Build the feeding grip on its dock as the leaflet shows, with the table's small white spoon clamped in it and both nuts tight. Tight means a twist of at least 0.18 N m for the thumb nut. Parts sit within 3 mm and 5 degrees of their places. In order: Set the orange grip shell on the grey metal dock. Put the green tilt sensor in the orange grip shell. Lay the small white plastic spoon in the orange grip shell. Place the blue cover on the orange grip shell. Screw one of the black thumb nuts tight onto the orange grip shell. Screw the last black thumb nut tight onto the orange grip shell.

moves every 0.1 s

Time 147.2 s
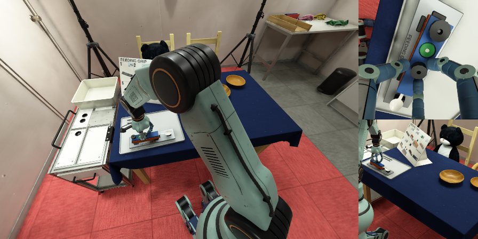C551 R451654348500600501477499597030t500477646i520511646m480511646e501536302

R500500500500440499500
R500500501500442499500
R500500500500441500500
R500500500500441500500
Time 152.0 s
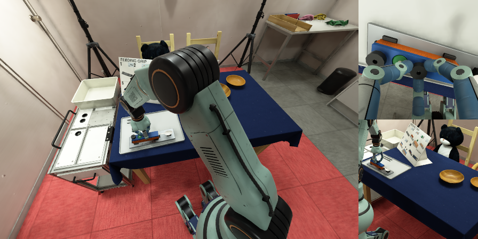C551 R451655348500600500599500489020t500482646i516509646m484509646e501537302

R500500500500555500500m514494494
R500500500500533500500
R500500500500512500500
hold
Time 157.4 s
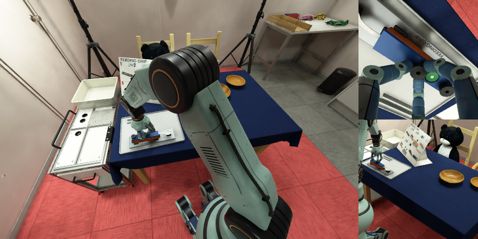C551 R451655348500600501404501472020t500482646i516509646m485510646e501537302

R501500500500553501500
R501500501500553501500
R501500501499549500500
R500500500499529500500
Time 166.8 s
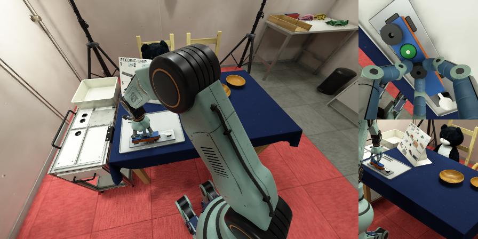C551 R451655348500600501577500564019t500482645i517506646m487511646e501536302

R501500499500507500500
hold
hold
R499500500499498500500t501512495i481496491m512488492
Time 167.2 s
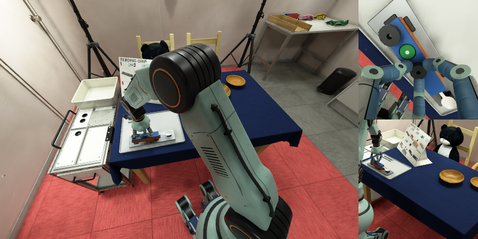C551 R452655348500600501579500561020t500482646i517506646m486510646e501536302

R499500501499494500500t500504499i493500498m504495498
R499500501500491500500t500499500i501500500m499500500
R499499501500490500500t500497500i503501500m498501500
R499499501500489500500t500495500i504502500m496502500
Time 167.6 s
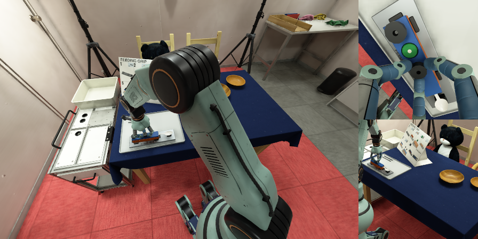C551 R451655348500600500570500572025t500480646i519507646m484511646e501537302

R499499501500489500500
R500492500t500498500
R499485499500497500500t500499500i501502500m497501500
R494485498500494500500t500499500i500503500
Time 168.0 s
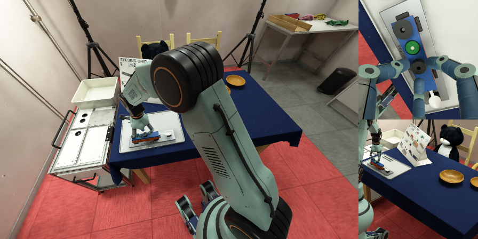C551 R450650348500600500562500578031t500477646i522509646m480513646e502535301

R488490497500489500500t500498500m497500500
R484496497500484500500i500502500
R482500496500482500500
R482500496500482500500i501501500
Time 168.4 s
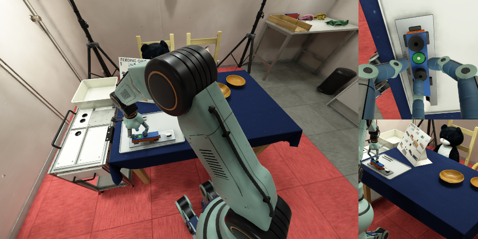C551 R443649347500600500542500591034t500475646i522512646m478513646e499536300

R481500496500482500500
R482501496500483500500
R483500496500484500500
R490500497500490500500
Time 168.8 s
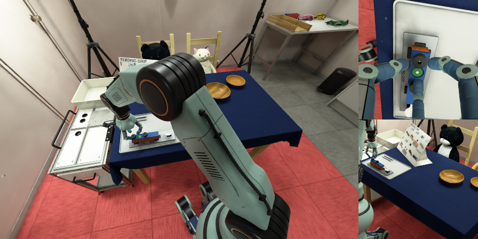C551 R436649345501600500518500598035t500475646i522512646m478513646e495540300

R497500499
hold
hold
R499506501
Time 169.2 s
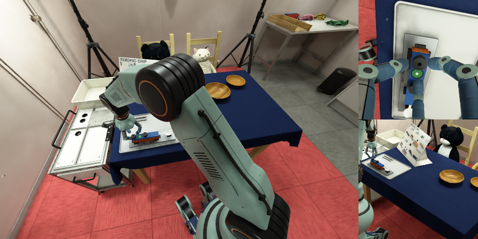C551 R436649345500600500518500598035t500475646i522512646m478513646e494540300

R499512502500500501500
R499514501
R500513500
R500507500
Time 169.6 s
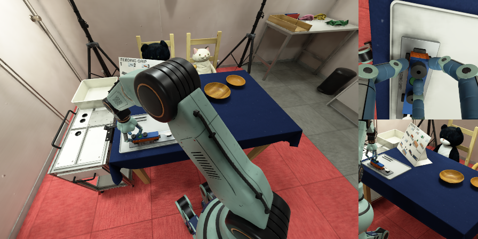C551 R435655345500600500517500598035t500475646i522512646m478513646e493542301

R500502501
hold
hold
R500500500500501500500t500504500i496498500m504498500
R500500500500502500500
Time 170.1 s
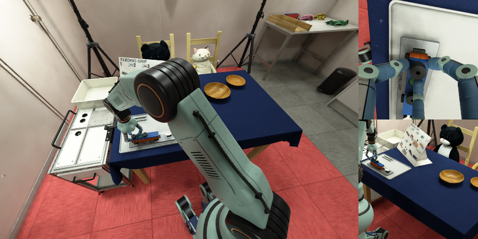C551 R435655346500600500518500598031t500477646i521512646m480512646e493543302

R500500500500502500500m504498500
R500500500500503500500t500504500i496498500m504498500
Ri496498500m504498500
R500500500500503500500t500504500i496498500m504498500
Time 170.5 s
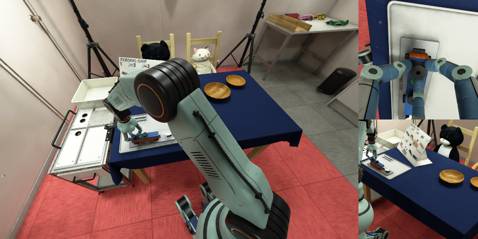C551 R435655346500600500522500598023t500481646i517509647m483510647e493543302

R500500500500511500500t500499500i498500500m499500500
R501500500500518500500t500505498i493497497m507495497
R501501500500513500500t500510495i486493492m514491492
Ri487493493
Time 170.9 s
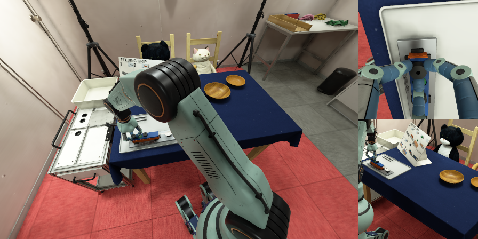C551 R436655346500600500539500592021t500482646i516508646m485510646e493543302

Rm512491493
Rt500511495i485494492m513490492
R500500500500501500500t500513494i482492490m515489490
R500500499500504500500t500514494i481492490m516488490
R501500499500506500500
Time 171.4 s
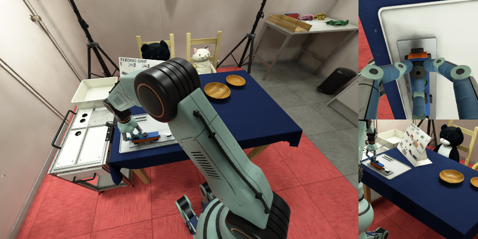C551 R436655345500600500542500591020t500482646i516508646m486510646e493543301

R501499499500504500500
hold
R500500500
Ri480493490m515486490
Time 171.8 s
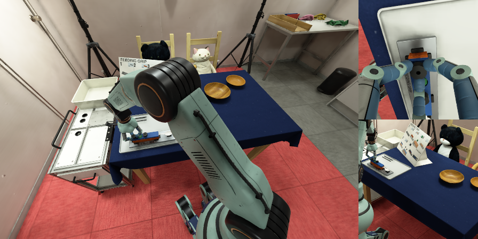C551 R436655345500600500544500590020t500482646i517507646m486510646e493542301

R500500500500501500500
R501500500500504500500
R501500499500507500500
hold
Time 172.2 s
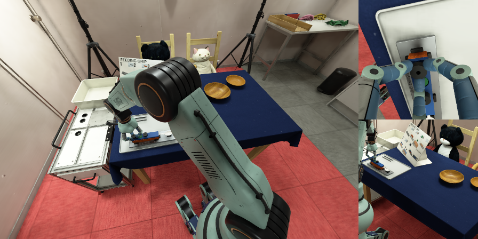C551 R436655345499600500550500587020t500482646i517507646m486511646e493542301

Ri479495489m513485490
hold
hold
R500500501500498500500t500507497i489497496m507492496
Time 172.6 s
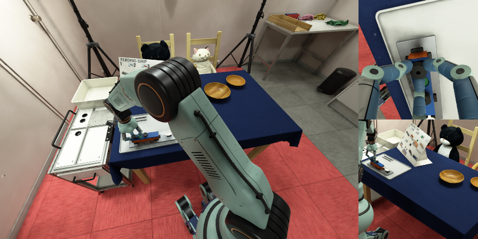C551 R436655345499600500549500587020t500482646i517507646m486510646e493542301

R499499501500495500500t500501500i500500501m501500500
R498499501500494500500t500498500i502501500m498501500
R498500500500494500500t500496500i503502500m497502500
R499500500500495500500t500493499i505504499m493503499
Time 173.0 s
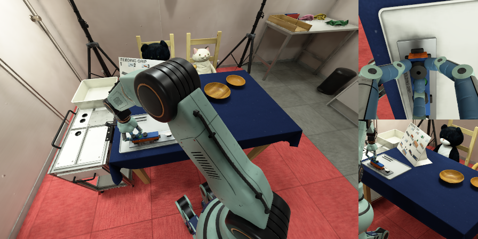C551 R435655345499600500541500591026t500479646i519509646m483512646e493543301

R500499500t500493500i505505500m492503500
R500495500500499500500m494501500
R500492500m497500501
R500487500i500501500
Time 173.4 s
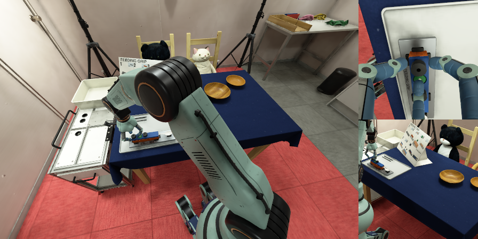C551 R435652345499600500539500592038t500473646i524513646m477514646e493542301

R500485500
R500490500
hold
hold
R500500500
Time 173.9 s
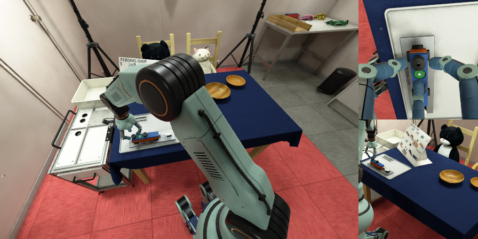C551 R435649345499600500539500592038t500473646i523513646m477514647e495540300

R502499501500501500500t500494500i506503500m494503500
R509497502500506500500t500486500i512507500m488507500
R519494504500512500500
R531491506500518500500
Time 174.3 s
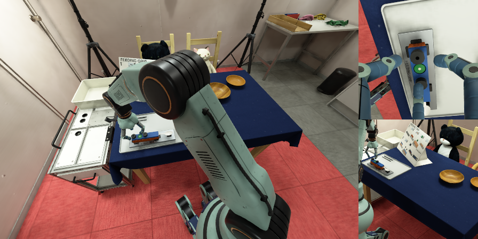C551 R440647346499600500548500588060t500462646i532518647m468519647e497538300

R540490508500523500500
R545493509499526499500
R546496509499527499500
R546499509500526499500
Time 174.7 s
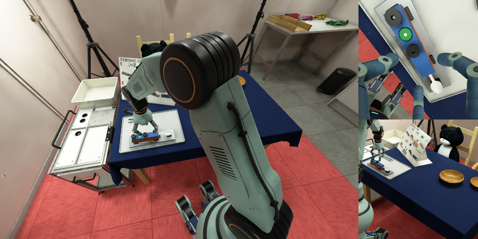C551 R458644350499600500577501564066t500459646i535520646m465521647e508530299

R545501509500526499500
R545502509500526499500
R543503509500524499500
R534504507500519499500
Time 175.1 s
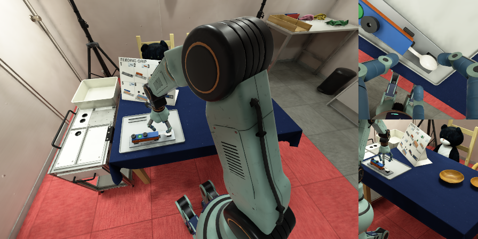C551 R478645353500600500595500530066t500459646i535520646m465521647e516526298

R524504505500514499500
R512502502500507500500
R503500500500502500500
R500500500
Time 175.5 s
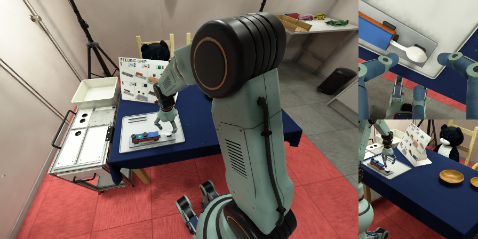C551 R485646354500600500599500517066t500459646i535520646m465521647e519525298

hold
R500502501
R500510504
R499519507500501500500
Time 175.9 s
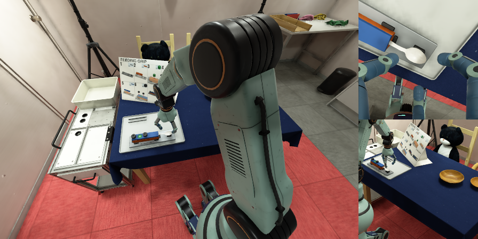C551 R485648355500600500599500517066t500459646i535520646m465521647e518526300

R499524507
R499524507500501500500
R500520504
R500516501
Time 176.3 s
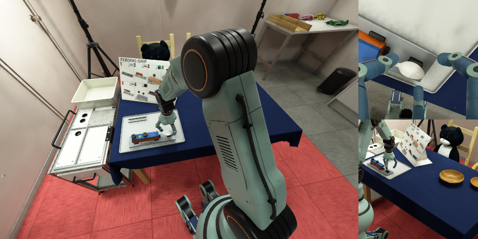C551 R484658358500600500599500515066t500459646i535520646m465521647e515532306

R500509500
hold
hold
hold
R500500500500495500500
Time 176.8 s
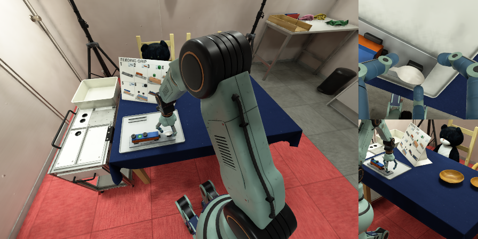C551 R484660358500600500599500515066t500459646i535520646m465521647e514533307

R500500500500491500500
R500500500500493500500
hold
hold
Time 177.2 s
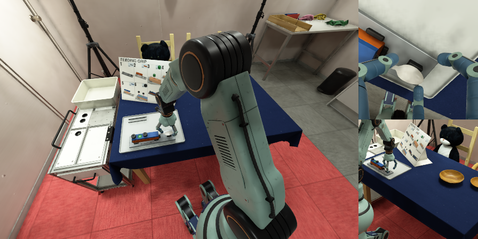C551 R484660358500600500597500524066t500459646i535520646m465521647e514533307

R500500500500499500500
R500500500500498500500
hold
hold
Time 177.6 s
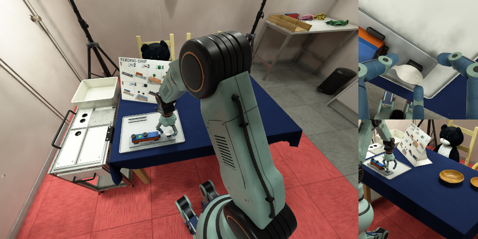C551 R484660358500600500597500526066t500459646i535520646m465521647e514533307

hold
R500500500500499500500
R500500500500498500500
hold
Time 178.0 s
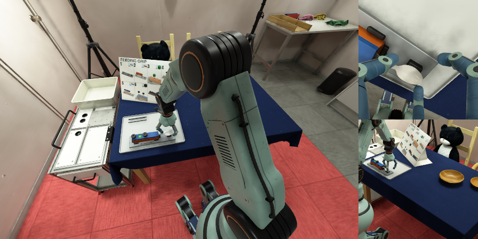C551 R484660358500600500596500528066t500459646i535520646m465521647e514533307

hold
hold
R500500500500499500500
hold
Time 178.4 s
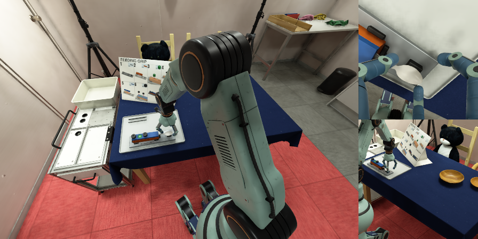C551 R484660358500600500596500529066t500459646i535520646m465521647e514533307

R500500500500499500500
hold
R500500500500501500500
hold
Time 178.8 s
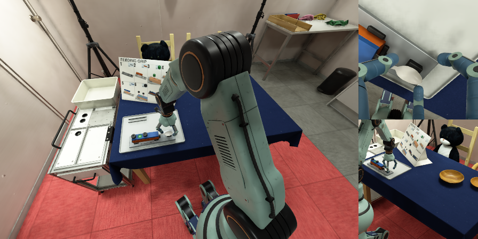C551 R484660358500600500596500528066t500459646i535520646m465521647e514533307

R500500500500502500500
R500500500500502500500
hold
hold
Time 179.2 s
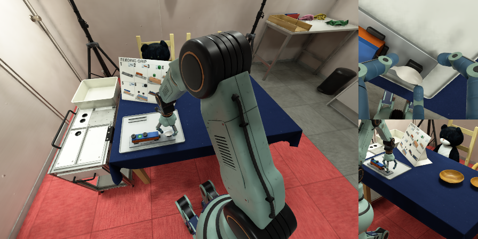C551 R484660358500600500596500527066t500459646i535520646m465521647e514533307

R500499500500503500500
R500498500500505500500
R500491500
R500482500
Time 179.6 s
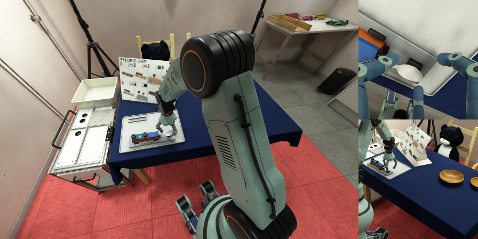C551 R484657358500600500597500522066t500459646i535520646m465521647e515532306

R500473499
R500470499
R500479500
hold
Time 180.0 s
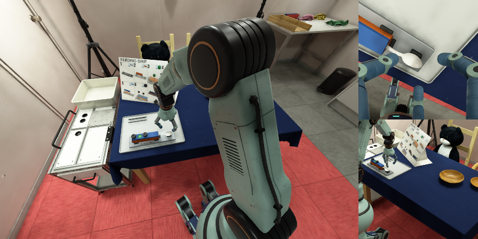C551 R484647358500600500597500522066t500459646i535520646m465521647e518527301

hold
hold
R501506494500502500500
R502511489500504500500
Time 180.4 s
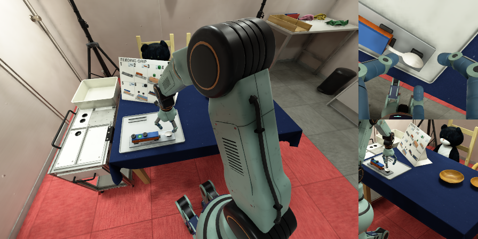C551 R485649356500600500598500520066t500459646i535520646m465521647e518527301

R503515486500504500500
R503516485500504500500
R502517487500503500500
R501515493500502500500
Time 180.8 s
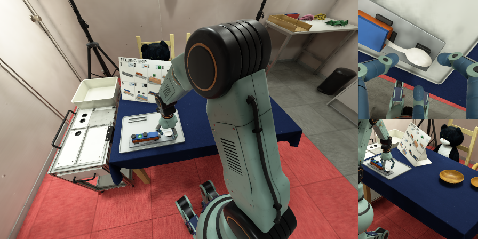C551 R486656351500600500599500515066t500459646i535520646m465521647e517528301

R501514497
R500511499
R500507500
hold
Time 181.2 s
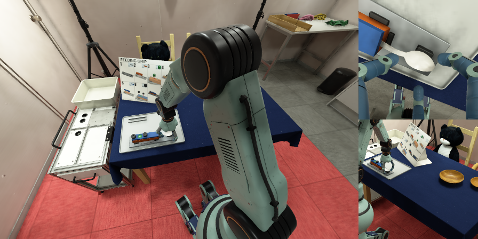C551 R486660350500600500599500515066t500459646i535520646m465521647e515530303

hold
hold
R500500500500504500500
R500500500500507500500
hold
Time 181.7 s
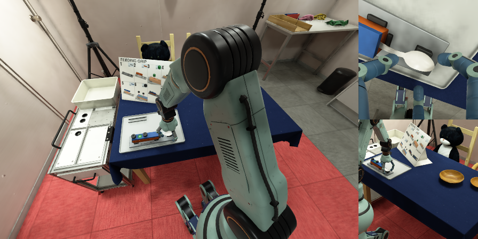C551 R486660350500600500600500509066t500459646i535520646m465521647e515530303

hold
hold
hold
R500499500500498500500
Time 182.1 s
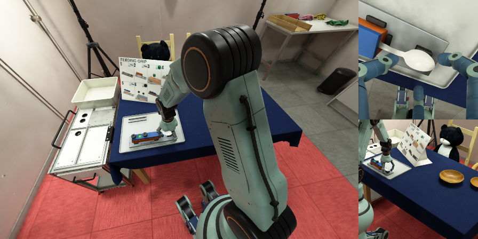C551 R486660350500600500600500509066t500459646i535520646m465521647e515530303

R500498500500495500500
R500492500
R499486502
R498488510500499500500
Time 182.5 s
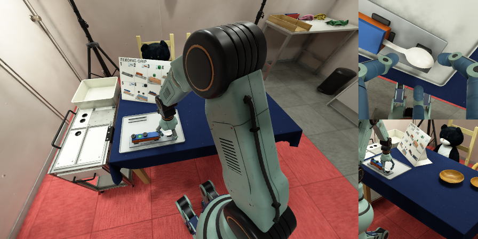C551 R486657350500600500599500513066t500459646i535520646m465521647e516528302

R497495518500498500500
R497503517
R498507512500499500500
R499510506
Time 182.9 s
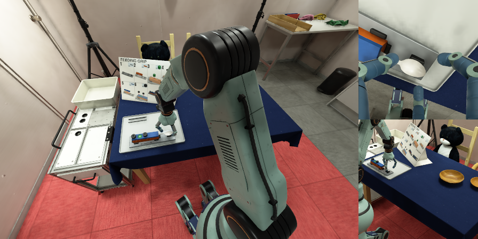C551 R485656356500600500599500515066t500459646i535520646m465521647e515531305

R500510502
R500507500
hold
hold
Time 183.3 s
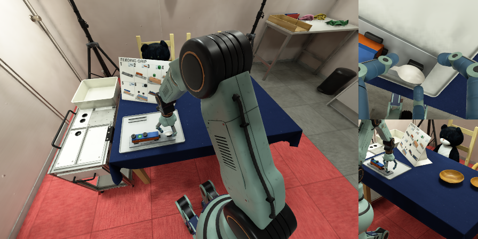C551 R484660358500600500599500515066t500459646i535520646m465521647e514533307

hold
R500500500500496500500
R500500500500492500500
R500500500500494500500
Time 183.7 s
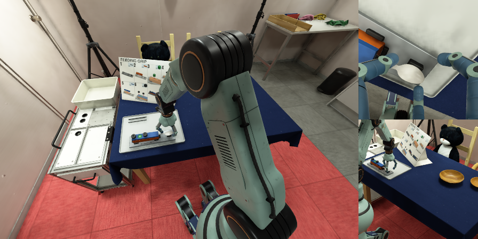C551 R484660357500600500597500522066t500459646i535520646m465521647e514533307

hold
hold
hold
R500500500500499500500
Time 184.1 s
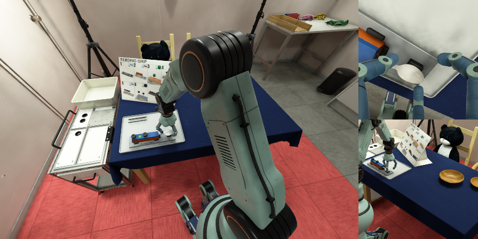C551 R484660357500600500597500523066t500459646i535520646m465521647e514533307

hold
hold
hold
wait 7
R500500500500499500500
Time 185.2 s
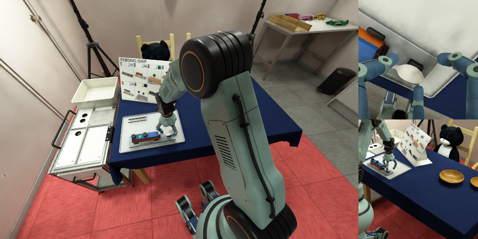C551 R484660357500600500597500524066t500459646i535520646m465521647e514533307

hold
hold
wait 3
R500500500500501500500
R500500500500502500500
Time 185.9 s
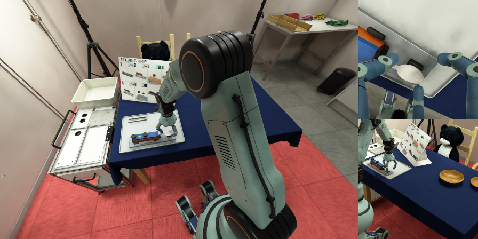C551 R484660357500600500597500524066t500459646i535520646m465521647e514533307

hold
R500500500500501500500
hold
hold
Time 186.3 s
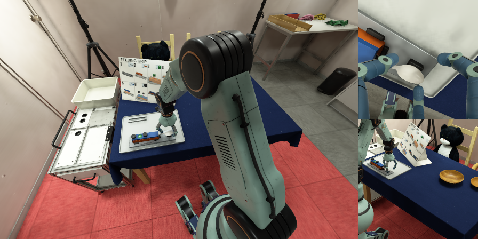C551 R484660357500600500597500523066t500459646i535520646m465521647e514533307

R500499500500503500500
R500497500500505500500
R500491500
R500483500500501500500
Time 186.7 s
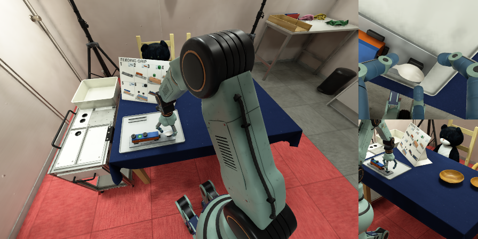C551 R485658357500600500598500518066t500459646i535520646m465521647e515532306

R500473500
R500469500
R500480500
R500493500
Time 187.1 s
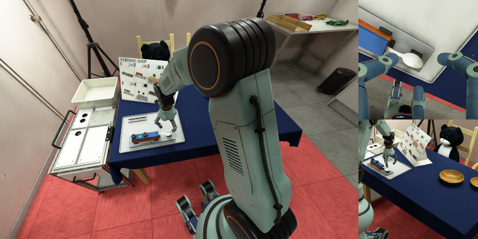C551 R484647358500600500598500518066t500459646i535520646m465521647e518527301

hold
hold
R500490500t500494500i505503500m494503500
R500478500t500482500i516509500m484509500
